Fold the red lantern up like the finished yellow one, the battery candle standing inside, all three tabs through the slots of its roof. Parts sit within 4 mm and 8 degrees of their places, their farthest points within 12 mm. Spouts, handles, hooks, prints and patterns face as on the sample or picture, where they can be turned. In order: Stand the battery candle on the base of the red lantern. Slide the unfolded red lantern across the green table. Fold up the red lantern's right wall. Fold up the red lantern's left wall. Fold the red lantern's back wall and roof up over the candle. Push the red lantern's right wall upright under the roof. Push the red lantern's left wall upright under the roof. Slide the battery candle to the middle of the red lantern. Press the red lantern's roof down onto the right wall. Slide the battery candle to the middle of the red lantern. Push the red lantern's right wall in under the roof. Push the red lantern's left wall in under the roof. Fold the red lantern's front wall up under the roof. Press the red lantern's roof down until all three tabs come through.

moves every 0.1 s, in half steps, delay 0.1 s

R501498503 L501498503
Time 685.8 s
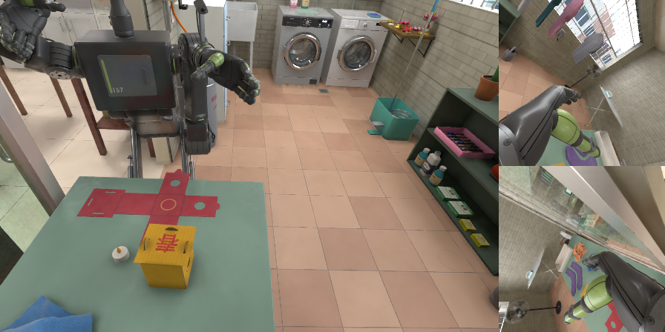C539 R398532395576512436438542434096t515488623i521606624m504606625r487607622l472604602e309531425 L495549377495503400401487504096t515512623i521394624m504394625r487393622l472396602e468622427

B499504500
B496516500
B493530500
L514500509 B490543500
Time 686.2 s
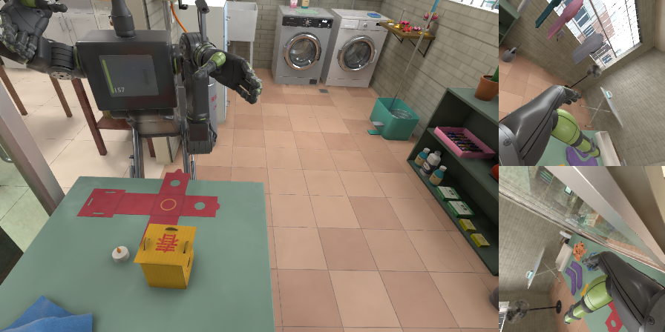C539 R402532397576512436438543435096t515488623i521606624m504606625r487607622l472604602e315531428 L499549379496504400401488504096t515512623i521394624m504394625r487393622l472396602e474622430

B488551500
B488553500
B489550500
B490542500
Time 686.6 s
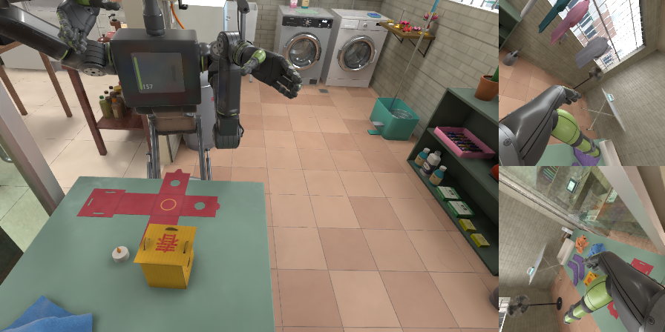C539 R427532408576512436437542434096t515488623i521606624m504606625r487607622l472604602e336531437 L523549390496503400401487504096t515512623i521394624m504394625r487393622l472396602e495622439

R488500498 B492531500
B496516500
B501508501
B506512504
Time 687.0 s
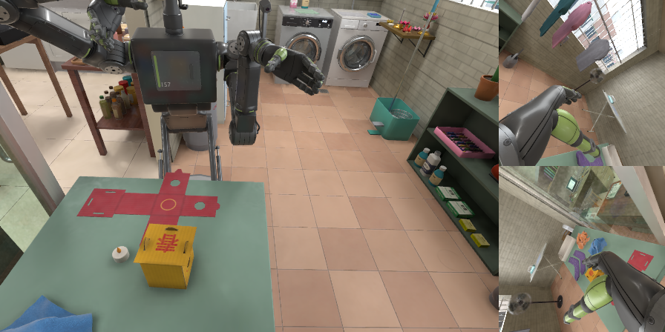C539 R435531411576512436438542434096t515488623i521606624m504606625r487607622l472604602e344532441 L531549393496503400401487504096t515512623i521394624m504394625r487393622l472396602e504622443

B511526508
B516540512
B519549515
B520553516
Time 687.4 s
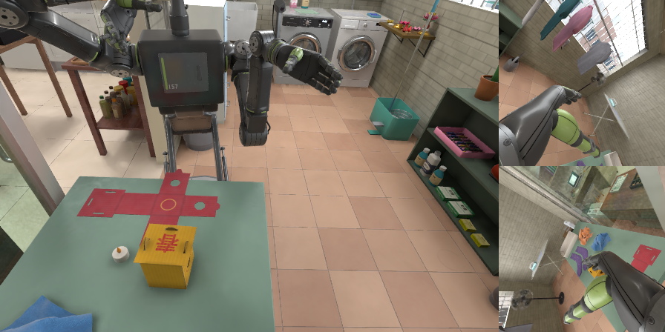C539 R454532408578512439440542432096t515488623i521606624m504606625r487607622l472604602e365531434 L551549393499503400401487500096t515512623i521394624m504394625r487393622l472396602e523622442

B520551516
B517543513
B513532510
B507518506
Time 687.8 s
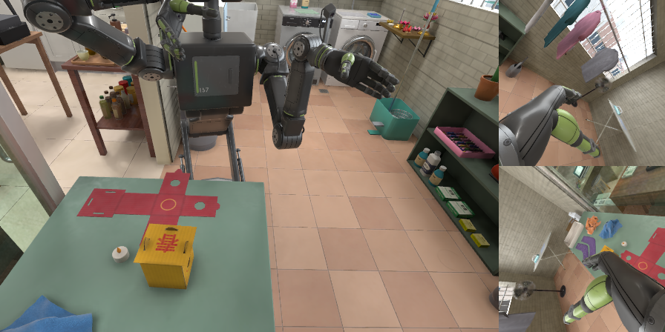C539 R480532404580512442443542430096t515488623i521606624m504606625r487607622l472604602e387532428 L578550394503504400401487497096t515512623i521394624m504394625r487393622l472396602e546622442

hold
hold
hold
hold
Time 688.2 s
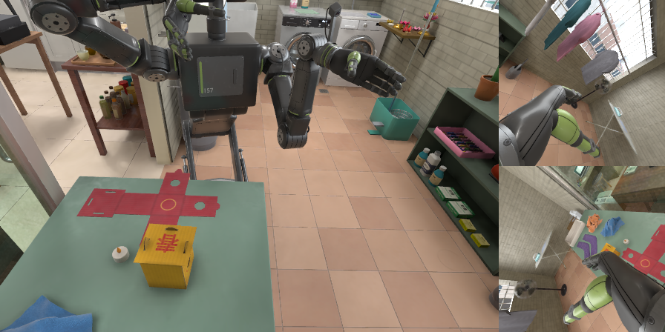C539 R479532405581511442443543430096t515488623i521606624m504606625r487607622l472604602e389532427 L577548394503503400401488496096t515512623i521394624m504394625r487393622l472396602e547622442

hold
hold
hold
hold
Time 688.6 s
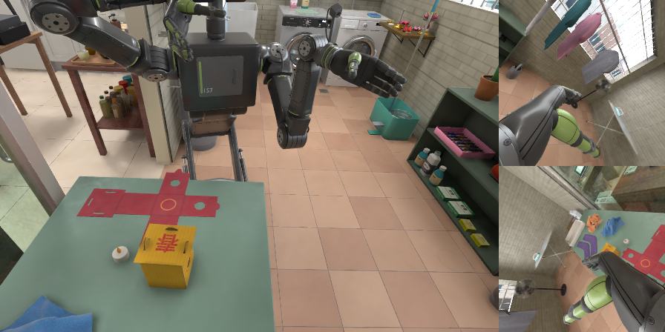C539 R481532404581512442443542430096t515488623i521606624m504606625r487607622l472604602e389531427 L579549394503504400401487496096t515512623i521394624m504394625r487393622l472396602e547622442

hold
hold
E495500
E475501
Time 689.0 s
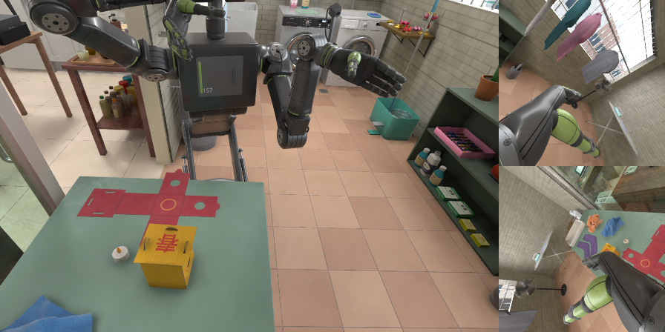C539 R481532404581512442443542430096t515488623i521606624m504606625r487607622l472604602e389531427 L578549394503504400401488496096t515512623i521394624m504394625r487393622l472396602e547622442

E444502
E411503
E385503
E372504
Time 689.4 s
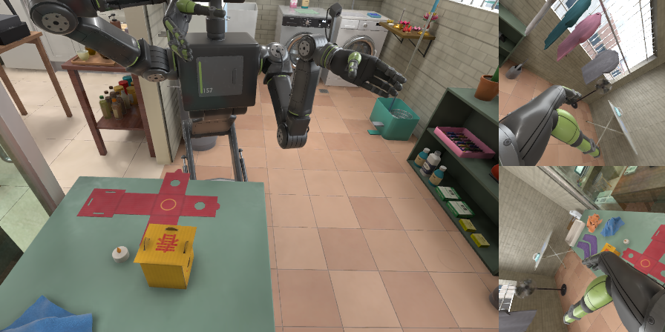C539 R481532404581512442443543430096t515488623i521606624m504606625r487607622l472604602e389531427 L578549394503504400401487496096t515512623i521394624m504394625r487393622l472396602e547622442

E374504
E392503
E423502
hold
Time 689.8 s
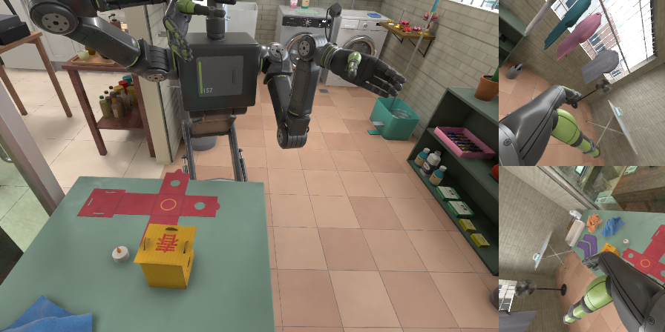C539 R481532404581512442443543430096t515488623i521606624m504606625r487607622l472604602e389531427 L578549394503504400401487496096t515512623i521394624m504394625r487393622l472396602e547622442

hold
hold
hold
hold
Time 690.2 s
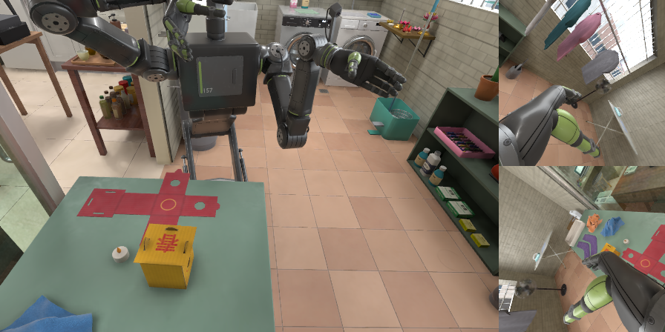C539 R481532404581512442443543430096t515488623i521606624m504606625r487607622l472604602e389531427 L578549394503504400401487496096t515512623i521394624m504394625r487393622l472396602e547622442

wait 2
Lm500501500
Li498500500m500512501r500507501l500501501
Li496500500m500543488r500533498l502518507
Li495500500m501558464r502562474l505549500
Li496500500m502545454r502556453l507563474
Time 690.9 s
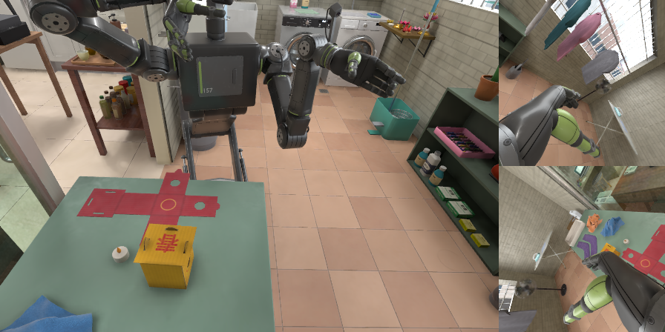C539 R481532404581512442443543430096t515488623i521606624m504606625r487607622l472604602e389531427 L578549394503504400401487496082t515512623i518394624m504435614r487428618l474416609e547622442

Lm502521464r503532451l505545452
Lm501505484r502508471l503518460
Lm501502493r500501490l500501480
Lm500501496l501500497
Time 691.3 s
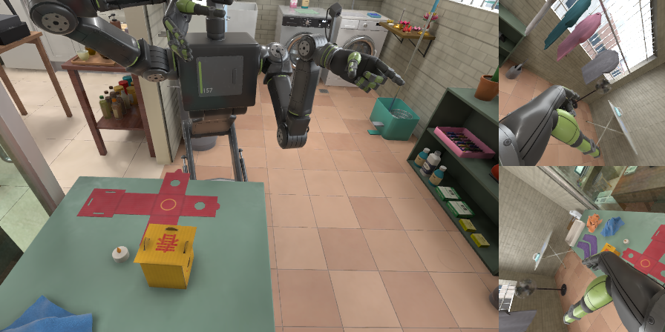C539 R481532404581512442443543430096t515488623i521606624m504606625r487607622l472604602e389531427 L578549394503504400401487496072t515512623i515395624m506456578r490461570l478462563e547622442

Lr500499496l501499497
R504502505502498499500 Lr500500498l501500498
R510506506506494499500 Lm500500499r500500498
R518512509512490497500 Lr500500498l500500499
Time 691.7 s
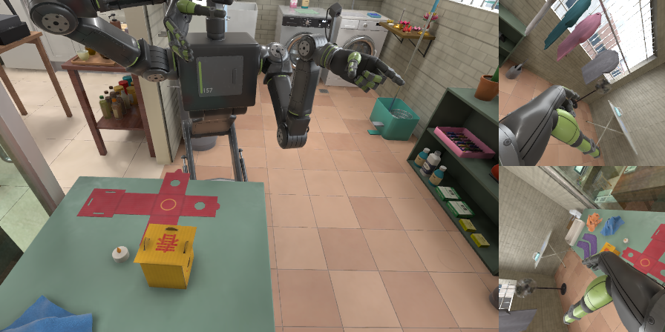C539 R482533405582513444445544429096t515488623i521606624m504606625r487607622l472604602e389532427 L578549394503504400401487496072t515512623i515395624m506457575r490460568l479462560e547622442

R524518513515486495500
R531524518522480494500e500512491
R538526524527476491500e497514490
R542526531530472488500e499518485
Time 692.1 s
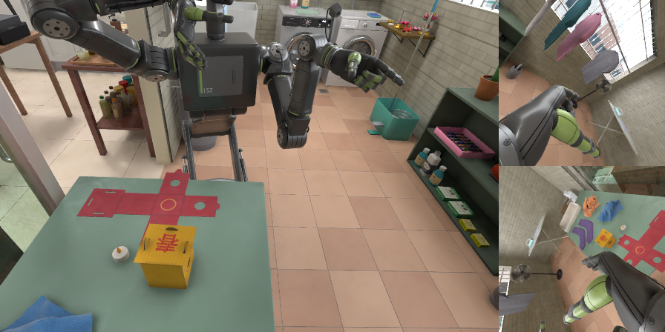C539 R489538408590516458458558431096t515488623i521606624m504606625r487607622l472604602e390534424 L578549394503504400401487496072t515512623i515395624m506457574r490460566l479461560e547622442

R544526539535470485500e500522482
R546522544540468482500e499526480
R548514552545466478500e499530480
R545502560549464474500e498532479
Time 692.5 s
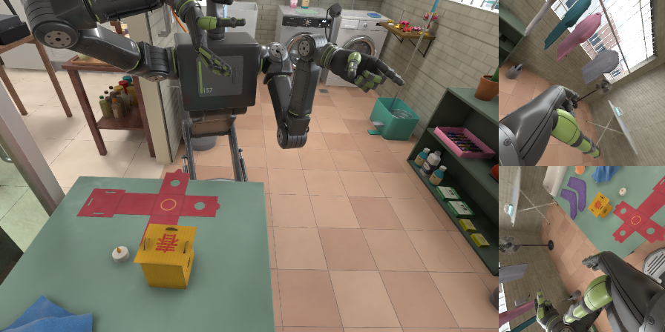C539 R500543419598511486483582445096t515488623i521606624m504606625r487607622l472604602e390540420 L578549394503504400401487496072t515512623i515395624m506457574r490460566l479461560e547622442

R542490564556464468500e498536479
R537474562560466464500e498538479
R528454557564468458500e498544479
R518434547567470454500e498546479
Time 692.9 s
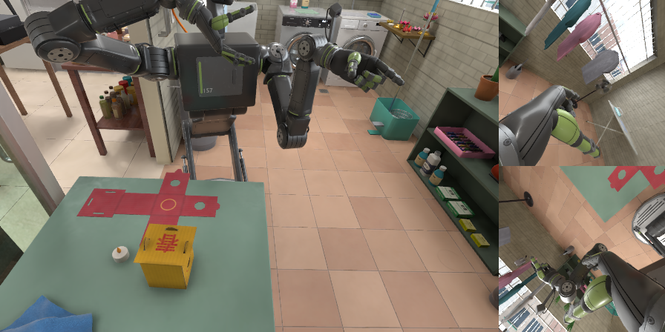C539 R508536433598483510518597486096t515488623i521606624m504606625r487607622l472604602e390548415 L578549394503503400401487496072t515512623i515395624m506457574r490460566l479461560e547622442

R510418529571474450500e498550479
R499404507576478447500e497550481
R484398481580482445500e497552484
R471396450581490442500e497556484
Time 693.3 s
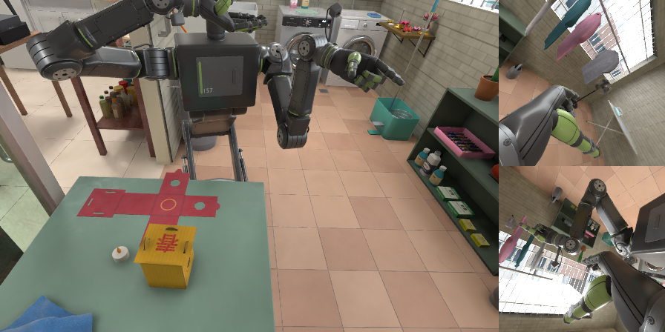C539 R507515433581442503551574544096t515488623i521606624m504606625r487607622l472604602e389558412 L578549394503504400401487496072t515512623i515395624m506457574r490460566l479461560e547622442

R459402417584496443500e496556487
R450416389586502444500
R439438363587508446500
R430466343588514448500
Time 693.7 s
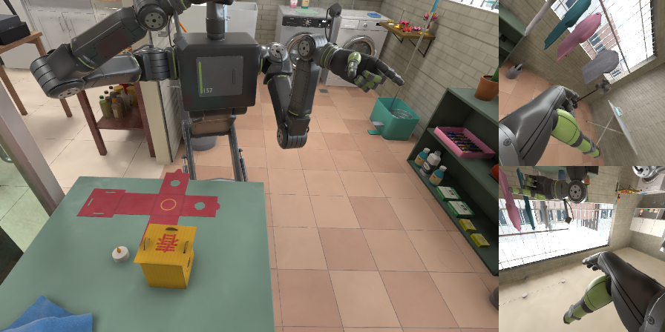C539 R494496407551426457570507571096t515488623i521606624m504606625r487607622l472604602e388569410 L578549394503504400401487496072t515512623i515395624m506457574r490460566l479461560e547622442

R423500330590518451500e494560496
R420534328590522456500e496562497
R421568329590526460500e494554501
R420598341588528466500e495546504
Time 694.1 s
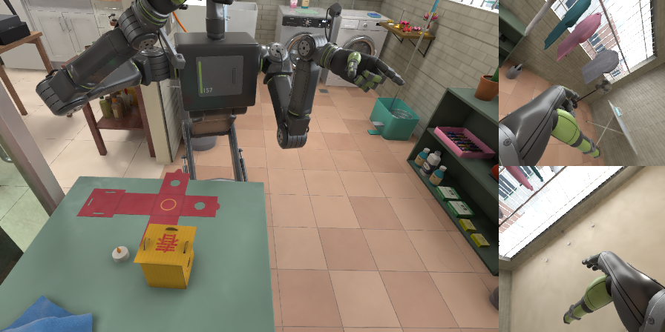C539 R476505367520461410570442541096t515488623i521606624m504606625r487607622l472604602e386580410 L578549394503504400401487496072t515512623i515395624m506457574r490460566l479461560e547622442

R420620359586530471500e492550506
R418638378584532476500e496548506
R419660389582534484500e504554505
R418670402579534493500e511556504
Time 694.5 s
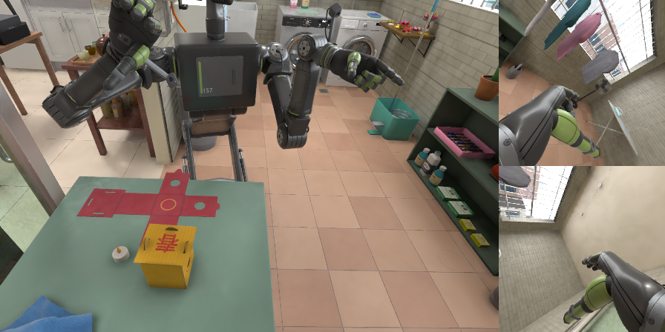C539 R456538338495521402560423480096t515488623i521606624m504606625r487607622l472604602e386591411 L578549394503503400401488496072t515512623i515395624m506457574r490460566l479461560e547622442

R421676421577530498500e518562505
R430676448574524501500e519560506
R441672475571516503500e515554508
R451656495564512504500e513548509
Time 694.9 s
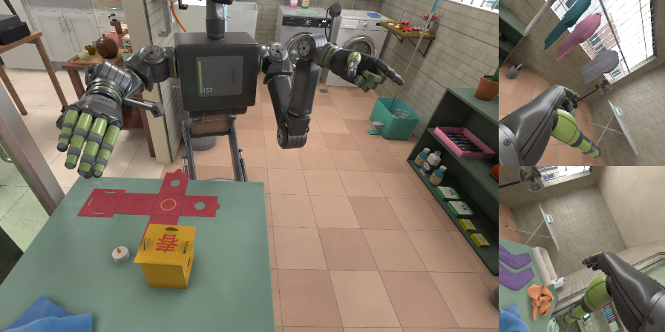C539 R440580327480570432552449432096t515488623i521606624m504606625r487607622l472604602e388604413 L578549394503504400401488496072t515512623i515395624m506457574r490460566l479461560e547622442

R461638510557506503500e514544511
R469620519552502501500e511538513
R477600525545502500500e510530511
R482578527536500500500e506524508
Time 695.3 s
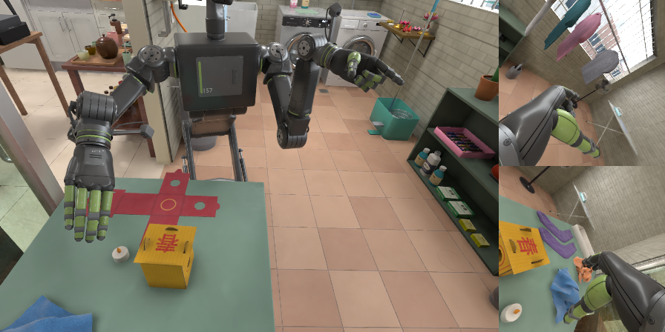C539 R432609332478591465551480416096t515488623i521606624m504606625r487607622l472604602e390613416 L578549394503504400401488496072t515512623i515395624m506457574r490460566l479461560e547622442

R487558524527498500500e505518506
R491540518519498502500e504512505
R496518511510500502500e504506503
R500504504
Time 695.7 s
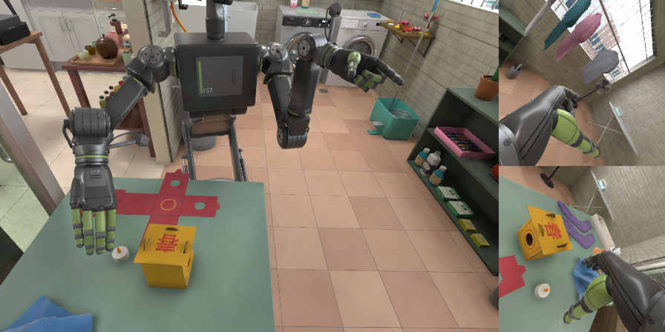C539 R430619336478595479552493415096t515488623i521606624m504606625r487607622l472604602e391616417 L578549394503504400401488496072t515512623i515395624m506457574r490460566l479461560e547622442

R501498502500500500500
hold
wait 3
R502494504
R503492505
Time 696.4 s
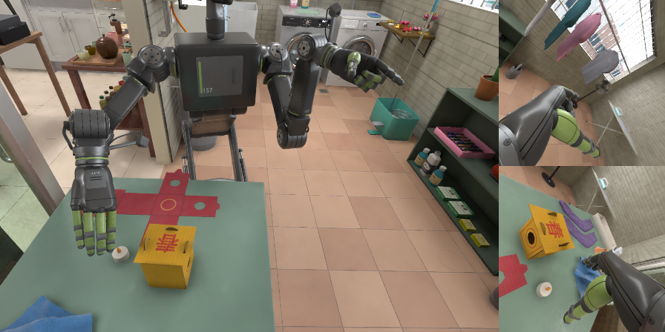C539 R430619336478595479552494415096t515488623i521606624m504606625r487607622l472604602e391616417 L578549394503504400401488496072t515512623i515395624m506457574r490460566l479461560e547622442

hold
hold
hold
R501504502t500510501i500490501m500489500r500489500l500492504
R501514502t500512501i500488501m500488500r500488500l500491505
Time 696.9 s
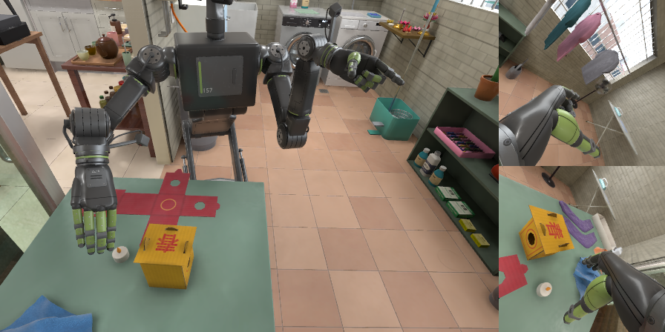C539 R430619336478595479552493415096t515490624i521603625m504604625r488605622l472603603e391616417 L578549394503504400401488496072t515512623i515395624m506457574r490460566l479461560e547622442

R503522501t500513501i500486501m500488500r500489500
R504526503t500512500i500489500m500488500r500488500l501493503
R504530503t500512500i500489500m500488500r500488500l501491503
R501530502t500505500i500499500m500499500r500494500l501493502
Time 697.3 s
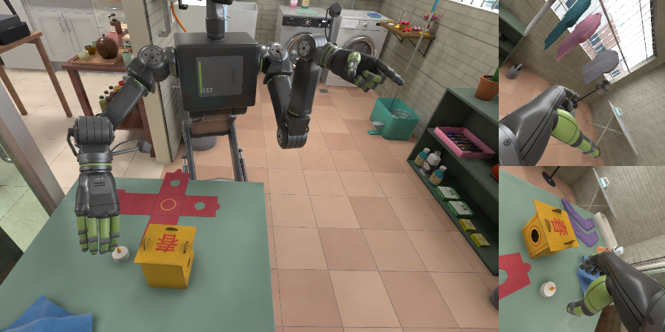C539 R431626336478595479552493415065t515506624i521586626m504587625r488588622l473592608e390619419 L578549394503504400401488496072t515512623i515395624m506457574r490460566l479461560e547622442

R501528502t501519499i500491500m500496500r500495500l500493501
R502528504t500505500i500497500
R504530503t501519498i500488499m500492499
R503528501t499493500i500501500m500497500
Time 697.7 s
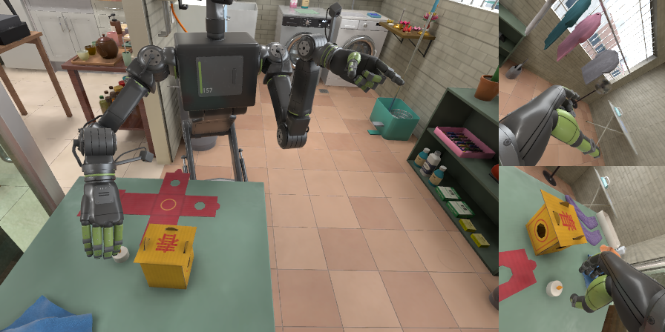C539 R431633336478595479552493415048t516519624i521580626m504583625r488583622l473585609e390622422 L578549394503504400401488496072t515512623i515395624m506457574r490460566l479461560e547622442

R501528502499500498500
R502528504i500505500
R502522504
R503516501
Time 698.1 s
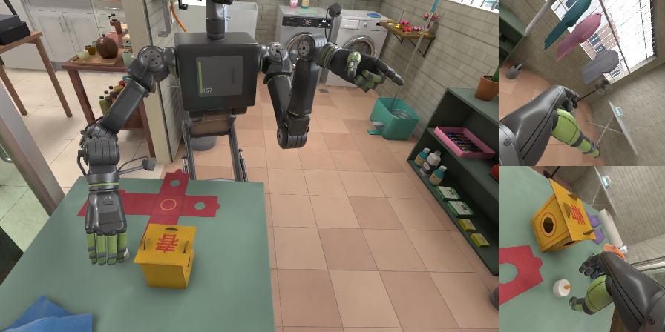C539 R431639336479595479552493415055t514512624i521582625m504582625r488583622l473585609e390624424 L578549394503504400401488496072t515512623i515395624m506457574r490460566l479461560e547622442

R501508502
hold
hold
hold
R505506511501498502500
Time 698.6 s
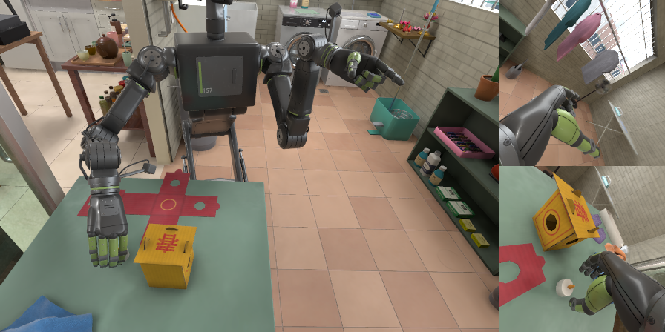C539 R431641336479595479552493415056t514511624i521582625m504582625r488583622l473585609e390625425 L578549394503504400401488496072t515512623i515395624m506457574r490460566l479461560e547622442

R508518521
R506528517
R502532508
R501530502
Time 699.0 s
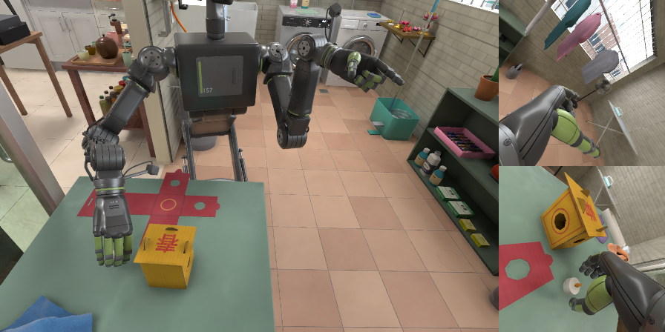C539 R432645339478595479552494415056t514511624i521582625m504582625r488583622l473585609e389628427 L578549394503503400401488496072t515512623i515395624m506457574r490460566l479461560e547622442

R501520502
R501510502
Rt501500500
Rt502500500
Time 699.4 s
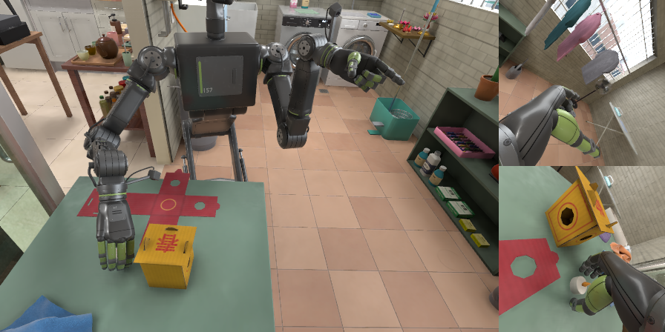C539 R432649339478595479552494415056t513511624i521582625m504582625r488583622l473585609e389628428 L578549394504503400401487496072t515512623i515395624m506457574r490460566l479461560e547622442

Rt502507500i500494500m500494500r500494500l500495500
R499506503t502513501i500488500m500488500r500488500l500488500
Ri500488500m500488500r500488500
Rt502512500i500495500m500495500r500495500l500496500
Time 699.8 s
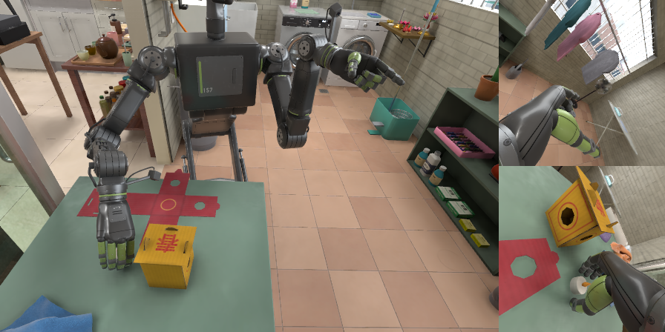C539 R432649339478595480552494415044t513515625i521574625m504574626r488575622l472577609e389628428 L578549394503503400401487496072t515512623i515395624m506457574r490460566l479461560e547622442

Rt503504500i500498500m500499500r500497500l500497500
Rt504517496i500491498m500495498
Rt505529492i499484496m500490497
Rt505533489i499482495m500489497r500496500l500496500
